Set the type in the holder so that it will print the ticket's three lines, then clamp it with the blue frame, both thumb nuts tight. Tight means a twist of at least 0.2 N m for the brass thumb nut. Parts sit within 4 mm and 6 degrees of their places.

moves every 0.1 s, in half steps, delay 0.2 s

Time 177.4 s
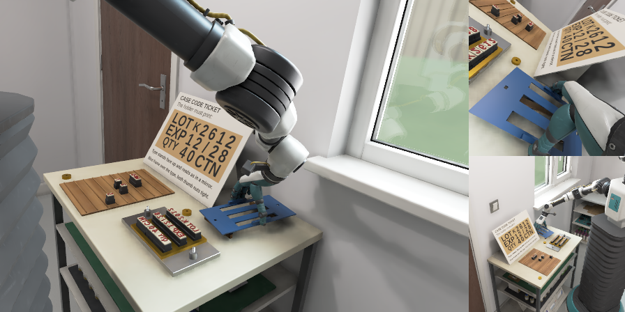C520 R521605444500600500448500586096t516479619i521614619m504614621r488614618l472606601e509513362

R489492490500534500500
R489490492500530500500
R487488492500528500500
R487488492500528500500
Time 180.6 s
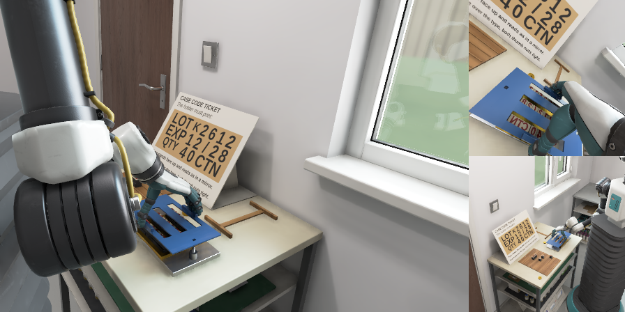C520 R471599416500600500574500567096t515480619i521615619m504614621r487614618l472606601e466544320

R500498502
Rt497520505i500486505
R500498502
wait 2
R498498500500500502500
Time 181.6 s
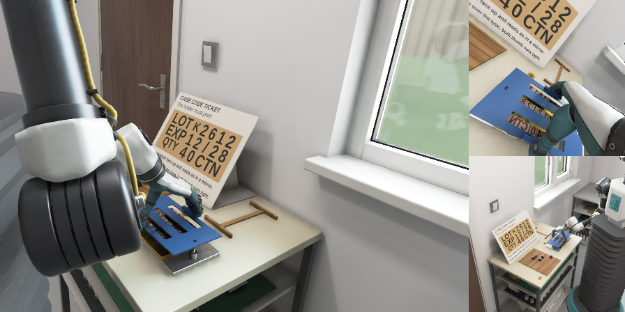C520 R472600416498600501574501567096t515480619i521614619m504614621r488614618l472606601e467543320

R498508502t498518504i500488504m501493501r500494502
R498508502t498517504
R498506502
R498506502t499518505i499487505
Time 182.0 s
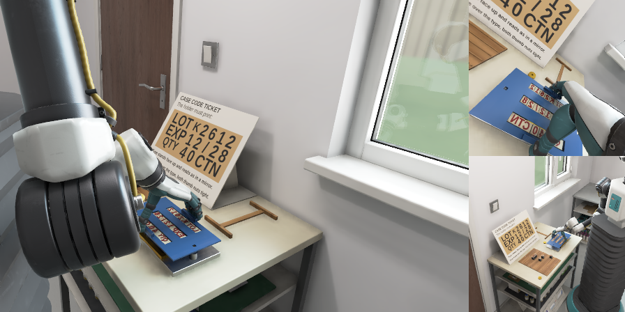C520 R472602416497600502574501567096t514480619i521614619m504614621r488614618l472606601e467543319

R498506500t499520505i499486505m500491502
R498508500i499485505r500493502
R498508502
R498506502t498519505i500486505m501492502
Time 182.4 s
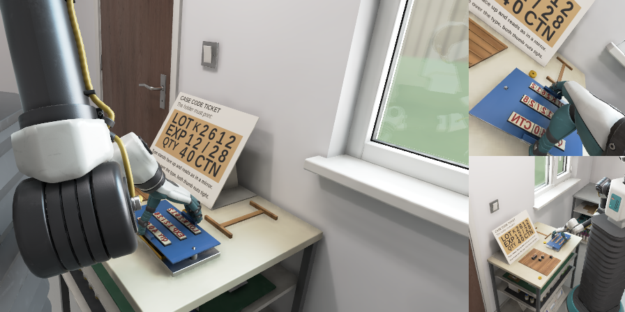C520 R471604416497600502574501567096t515480619i521615619m504614621r488614618l472606601e466543319

hold
Rr501495502
Rt498518504i500487504
Ri499488504m500493501
R498500502t499514504i499491503m500495501r500496501
R498498502t499504501i500497501m500498500r500498501
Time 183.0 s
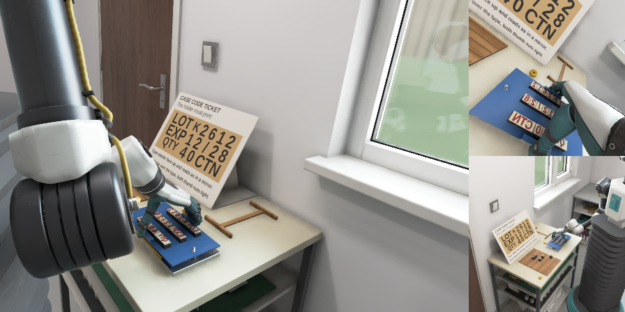C520 R471605416497600503575500567096t515480619i521615619m504614621r488614618l472606601e466543319

R498496502t500498499i500501500m500501500r500501499l500501499
R498494502t498496498i500503498m500503498r500503498l500503498
R498492502t502494497i500504497m500504497r500504497l500506496
R498482500t505493495i500506495m500506495r500507495l500510492
R498472500t499496497i500504497m500504497r500505496l500509493
R498460502t498499498
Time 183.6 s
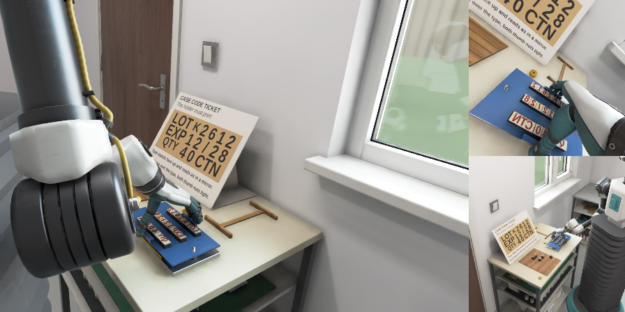C520 R471605416497600503574500567096t514476617i521618617m504617619r488617616l471609599e466543319

R498454502t497501500i500499500
R498460502
R498472500
R498484502
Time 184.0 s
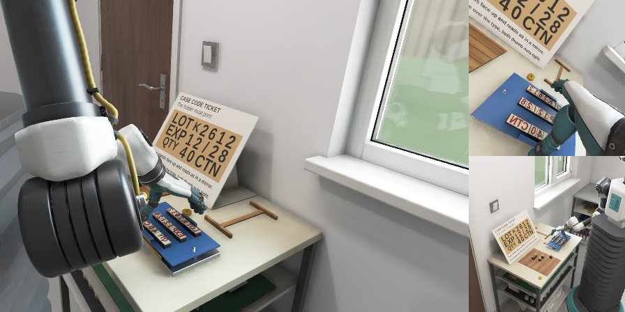C520 R471598416497600503575500567096t515473614i521621614m504621616r488622612l471618592e468542319

hold
hold
hold
hold
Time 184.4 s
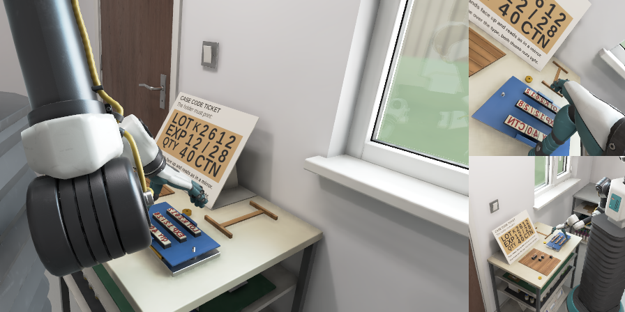C520 R472595415497600502574501567096t515473614i521620614m504621616r488622612l471618592e470541319

hold
hold
R495498503
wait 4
Rt500501501i499498502m500493502r500498501
Rt501505504i497494505m500467502r500476506l500493505
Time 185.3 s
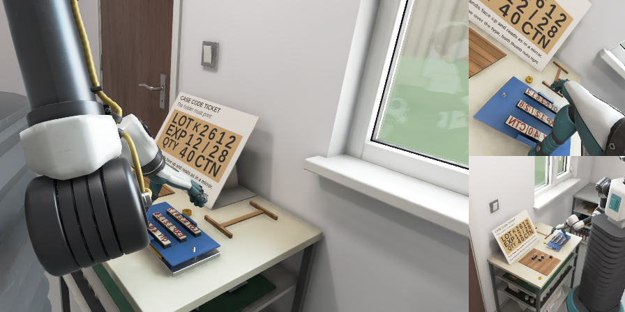C520 R471595416497600502574501567096t515473614i521620614m504621616r488622612l471618592e469542319

Rt501510507i495489508m501434482r500437495l503461515
Rt498513507i495487507m502434462r502426468l506430498
Rt500510505m502458459r503446451l507431467
Rm501486474r502479460l505460457
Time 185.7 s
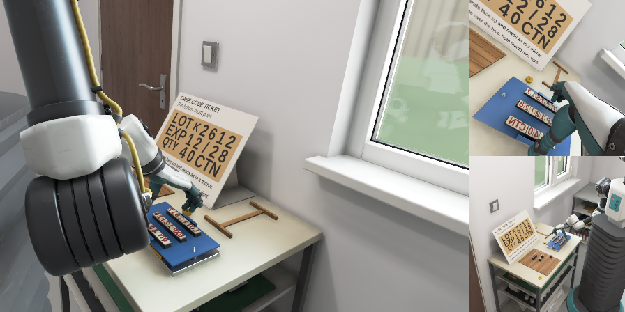C520 R471595416497600502574501567096t516479619i517613620m505570610r487577615l473594604e469542319

Rr501496484l502490469
Rm500499497l500500491
Rr500500498l501500498
Rt499503501i500498501r500500497l500500497
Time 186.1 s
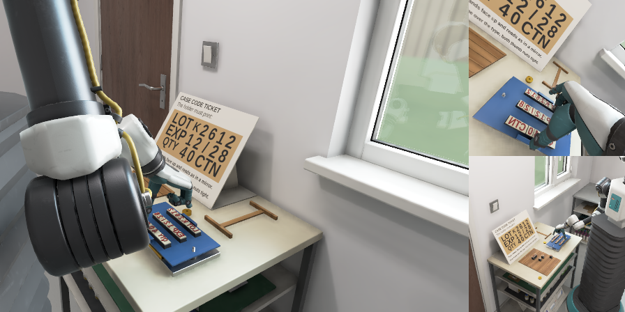C520 R471595416497600502575501567073t515488623i515606623m506544576r490540569l478539563e469542319

R500502510500496500500t500516501i500482499m500500499r500500497
R505506521500488500500t500516500i500482498
R508510538500472500500t500513498i500486495
R512514551498456498500t500508494i501487484
R513518559498444498500t500511487i501488486
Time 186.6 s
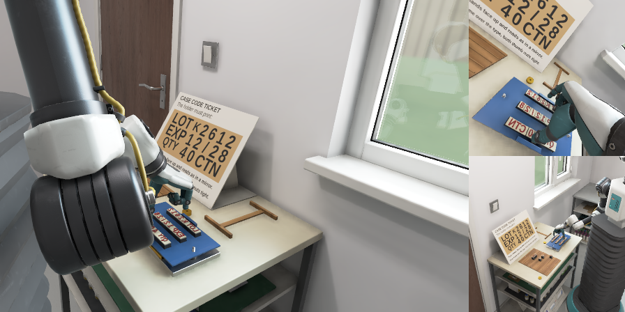C520 R472596417497600502572501569052t515500624i515590624m506544574r490540566l478539560e471542320

R515518559500436498500t501510485
R513516557500434498500t500507489
R513516555500432498500t500503497i501497499r500500499
R511516557500434498500t500507499i501493498m500500497r500500497l501501498
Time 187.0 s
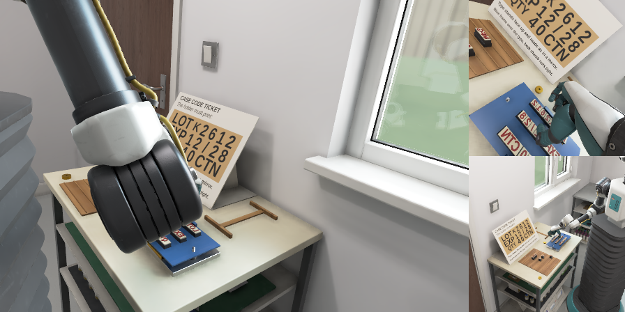C520 R474599427498600500545501589031t516514612i516576608m506544574r490540566l478539560e482538327

R513516557500438498500t500501499i500498499m500499500r500500499l501500500
R513516555500446498500t500505498i500496499m500500498r500500498l501501499
R514518553500454498500t500499498i499505501m500500502r500500502l500500501
R508518540500470498500
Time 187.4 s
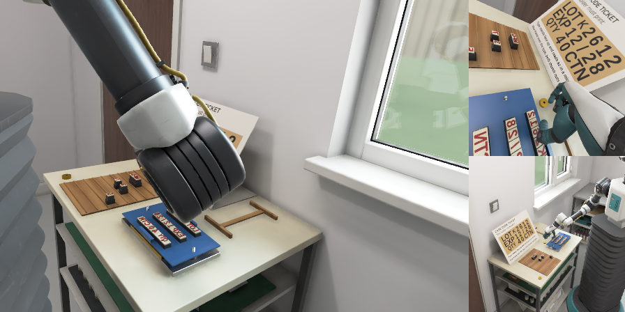C520 R477603438499600499504501600023t516520608i517571606m506544572r490540564l479539558e491534337

R502518523502484500500
R499514508t500499500
R498506502
hold
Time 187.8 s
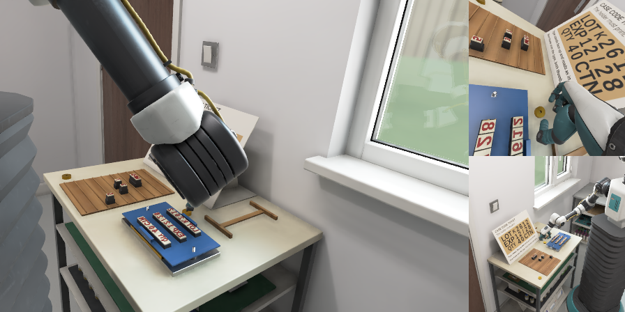C520 R480607446500600499481501598025t516519606i516575607m506543574r490540566l479539559e491535346

hold
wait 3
R500496498
hold
hold
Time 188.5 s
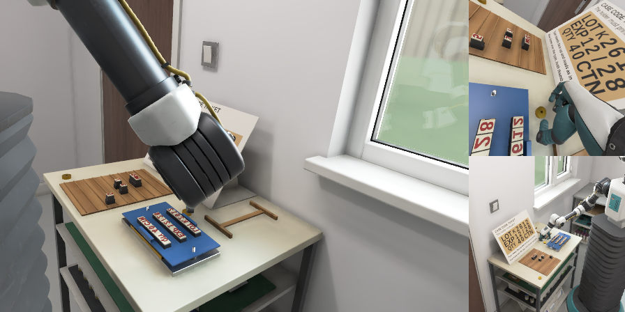C520 R480608446499600500480500598026t516519606i516575607m506544574r490540566l479539559e491535346

R498498502
hold
Ri500499500
R498510502t500502500i500498500
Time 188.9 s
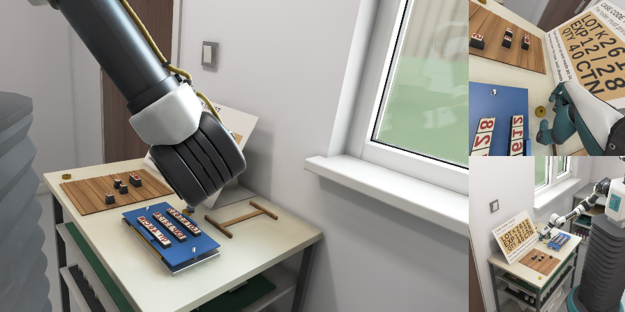C520 R480608446499600500480500598026t516519606i516575607m506544574r490540566l479539559e491535346

R495526503498500498500t501507499i501493498m500500498r500500498l500500498
R495534503t501503500i501497500m500500499r500500499l501500500
R496528501t501507499i501493498m500500497r500500497l500500498
R498516500t500497500i499503501m500500501r500500501l500500501
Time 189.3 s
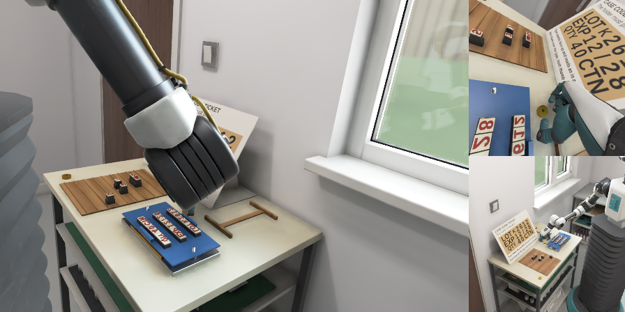C520 R480611446500600499480501598020t516522606i517571606m506544573r490540565l478539558e489537347

Rt500497501i499503501l500500501
Rt500496501
hold
hold
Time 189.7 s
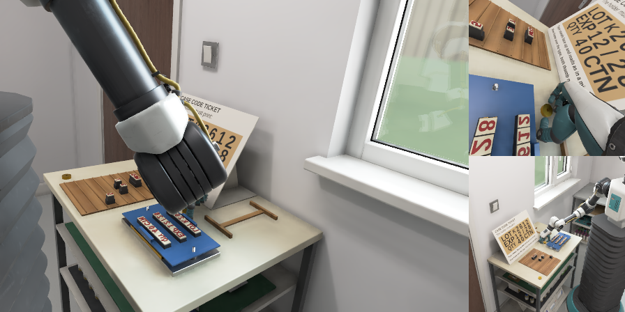C520 R479615446500600499480501598022t517522606i517572607m506543574r490540566l478539559e486539348

Rt501505500i501495500
hold
hold
Rt500502500i500495500
Ri500495500
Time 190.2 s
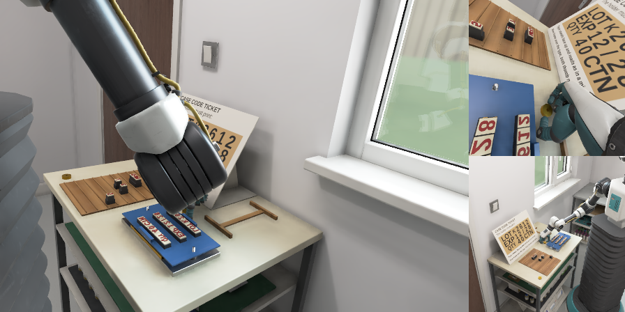C520 R479615446500600499480501598016t517525607i517569608m506544574r490540566l479539559e486539348

Rt500501500
Rt500503500i500499500
Rt500501499i500498499
Rt500503498i501495498m500500498r500500498l500500498
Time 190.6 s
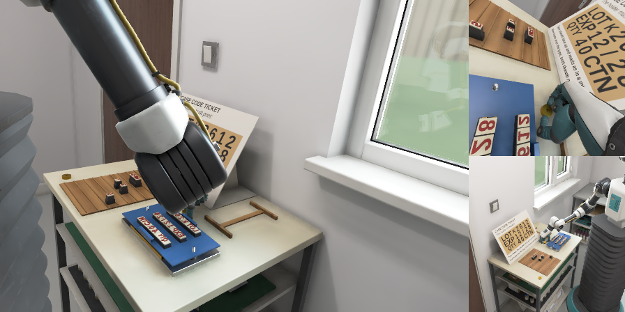C520 R479615446500600499480501598013t517526607i517565608m506544574r490540566l479539559e486539348

Rt500506497i501492496m500500497r500500497l501500497
Ri501493497m500500497
Rt501508497i502492497m500500497r500500497l501501497
Ri501492497m500500497r500500497
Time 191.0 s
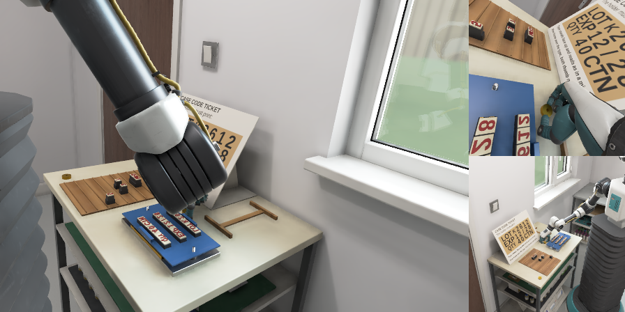C520 R480615446500600499480501598011t517528606i518564607m506544572r490540564l479539557e486539348

Rm500500497l500500498
Rt501507497m500500497r500500497l500500498
Rt501506497m500500497l500500498
R498488500m500500497r500501497l500501498
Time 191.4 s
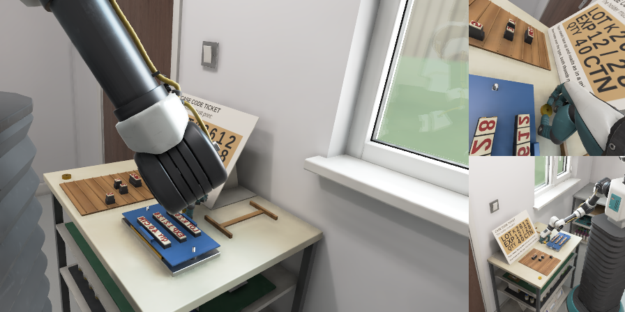C520 R479615446500600499480501598011t517528607i518564608m506544568r490540561l479540555e486539348

R498472500t500505498i501493498m500500497l500501498
R500444498500510500500r500501498
R499418492500522500500m500501498r500501499l500501499
R506420463500540500500t501504498i501494498l500501499
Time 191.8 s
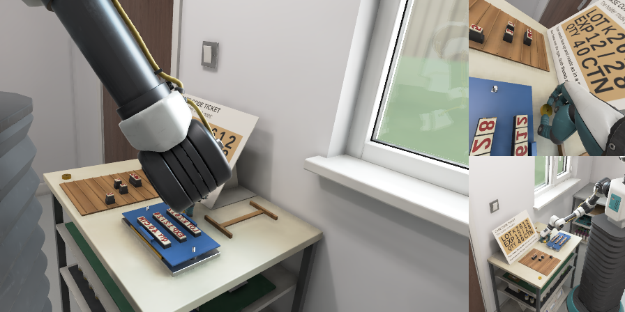C520 R480612446500600499481501598011t517528607i518564608m506544564r490541558l478541552e487538347

R512450427500552500500t501503498i501495498r499501499
R517480399500562500500t501502498i501496498m500500501r499501500
R518494389500568500500l501499501
R518498389500572500500m500500502r500500502l501499502
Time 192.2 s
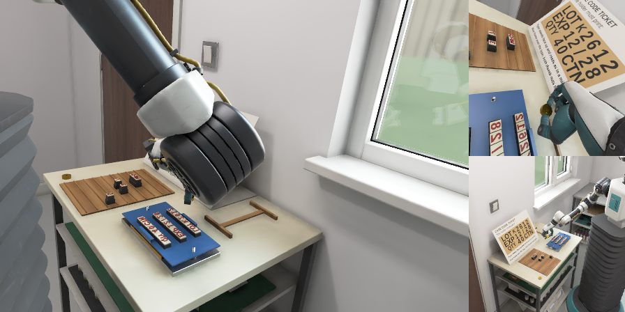C520 R482600437500600499508501600011t518528607i518564608m506545563r490542556l478542551e496530340

R521500388500572500500m500500502
R521500388500568500500
R521500388498562500500i501495498
R519502398498548500500t500503498m500500499r500501499l500500499
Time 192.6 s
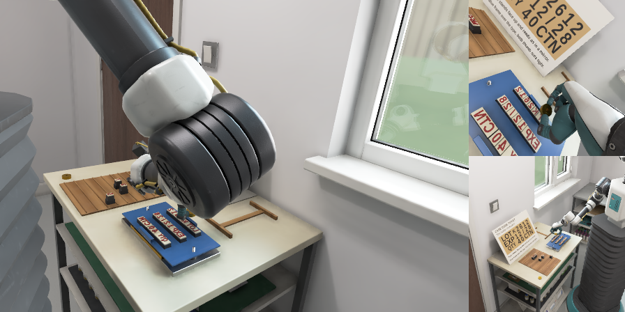C520 R485599416499600500552500586011t518528607i518564608m506544565r490542558l479541553e496525324

R516506415498532500500
R510512441498516500500r500501498
R503518468
R500516488
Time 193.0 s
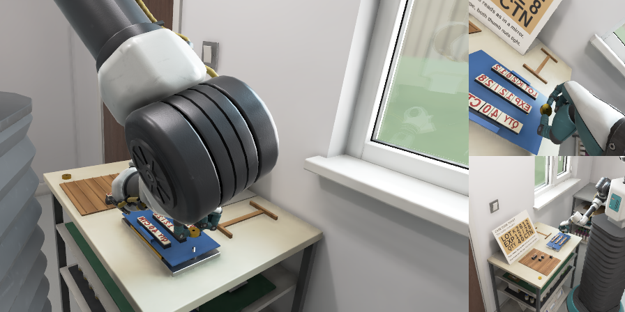C520 R489600398499600500574500567011t518528607i518564608m506544565r490543558l478541552e495519312

hold
R498500502
hold
hold
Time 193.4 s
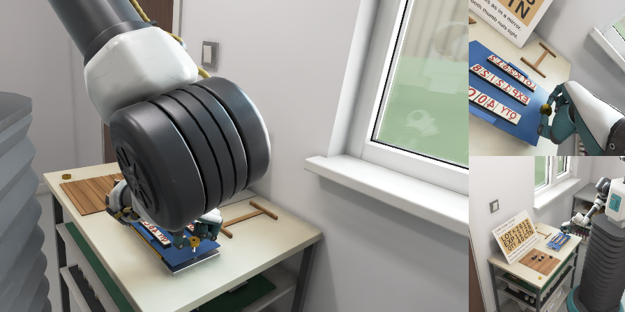C520 R490603395499600500575501566011t518528607i518564608m506544564r490543557l478541552e493519309

R498500502
R500504500500502498500
R502508500
R502508500
R500508502
R498508500
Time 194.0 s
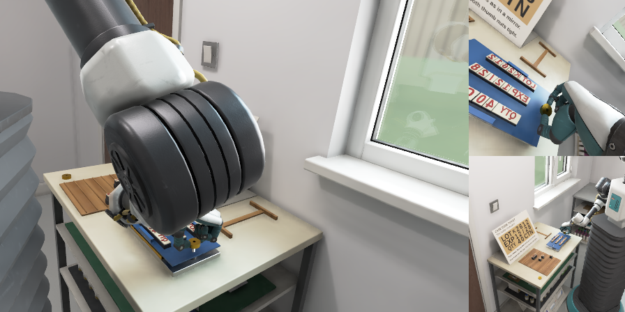C520 R490604395500600500575500566011t518528607i518564608m506544564r490543557l478541552e491520309

R498508500
R498496502m500500499
Ri501494498l500501500
Rl500501499
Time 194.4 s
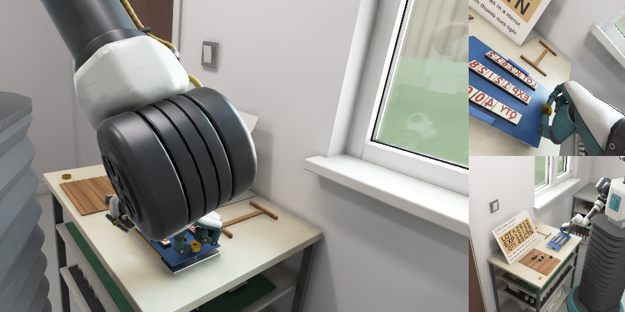C520 R490605395500600500575500566011t518528606i518564608m506544564r490543557l478541552e490522308

Rm500501499
Ri500494498r500500499
hold
hold
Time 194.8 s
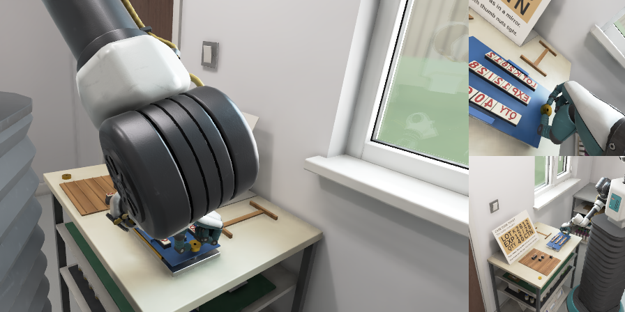C520 R490605395500600500575500566011t518528607i518564608m506545563r490543557l478542551e491521309

R498500502i501495498
Rt499502499
R498500502m500499501r500500501l501500501
R498500500
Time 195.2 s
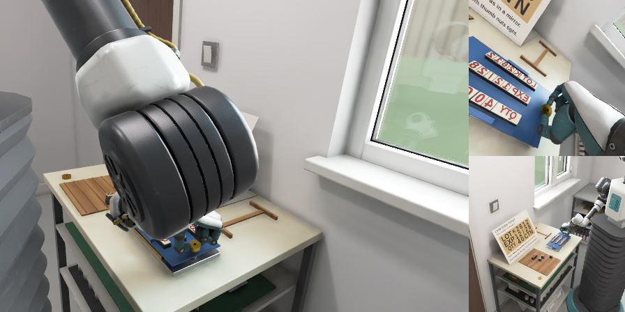C520 R490605395500600500575500566011t518528607i518564608m506545563r490543556l478542551e490521309

R498502500i501496498l501499501
Rm500500501r500500501l500499501
hold
R498498502t500503498i500494498
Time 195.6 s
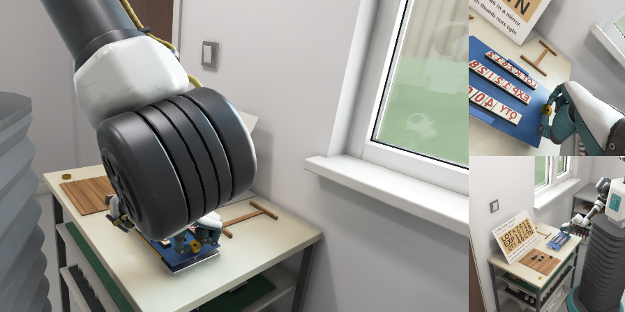C520 R490605395500600500575500566011t518528607i518564608m506544564r490543557l479542552e490522308

Rr500500499
R498494502t500504498i501493498m500500499l500501499
R500496502i501494498
R500496500
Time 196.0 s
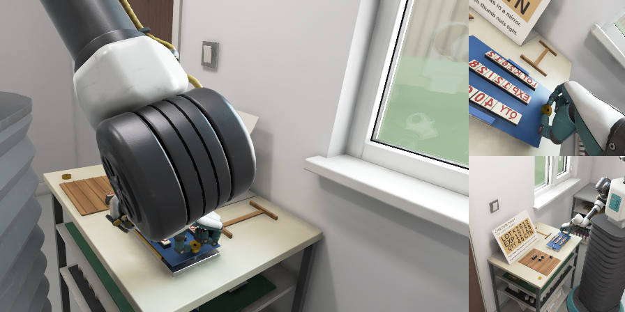C520 R490606395500600500575500566011t518528607i518564607m506545564r490543558l478541552e490522308

R496494499
R496496499
Rt500503498i501495498r499500499
R498502500
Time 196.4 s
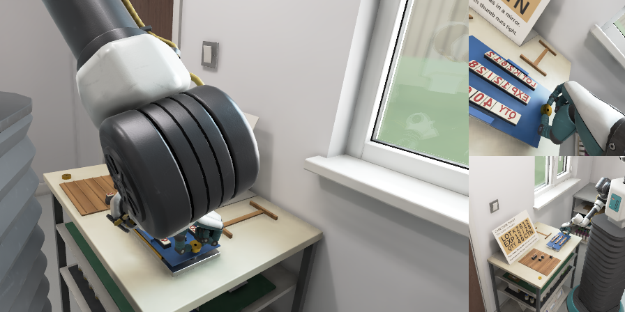C520 R491605394500600500575500566011t518528607i518564608m506545564r490543557l478542551e491521308

Rt500502498
R498502502
hold
R496500501t500503499i501494498
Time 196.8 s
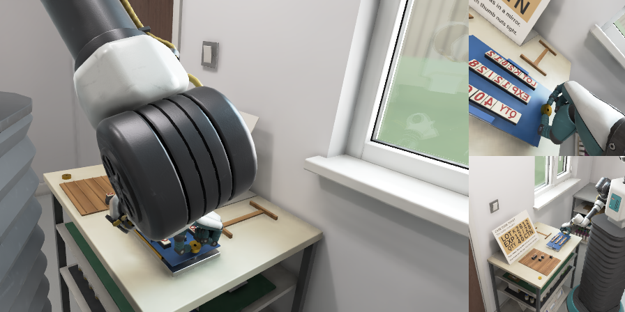C520 R490605394500600500575500566011t518528607i518564608m506545564r489543556l478542551e490521308

Rt500504499i501493498
R495498503t500504498
R495496503m500500499
hold
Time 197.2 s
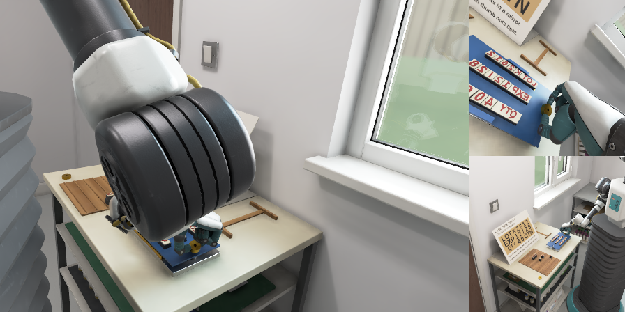C520 R490606394500600500575500566011t518529607i518564608m506545564r489543556l478542551e490522308

R498500502
Rt500503499i501494498
Ri501495498
R498500500t500502499
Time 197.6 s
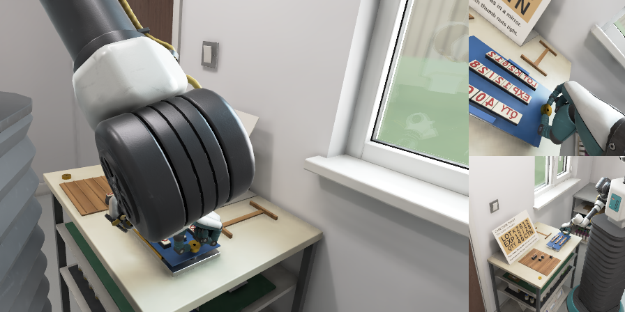C520 R490605395500600500575500566011t518528607i518564608m506545563r489543556l478542551e490522308

Rm500500501
R498500502r500500501l501500501
R498502502m500500502
Rl501499501
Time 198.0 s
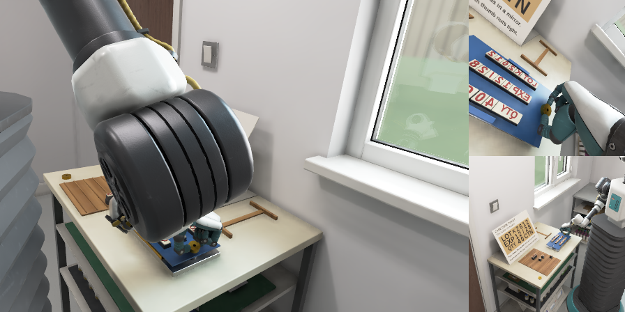C520 R490606395500600500575500566011t518528607i518564608m506545563r489543556l478542551e490522308

R498502502
R498500502
hold
R498502500
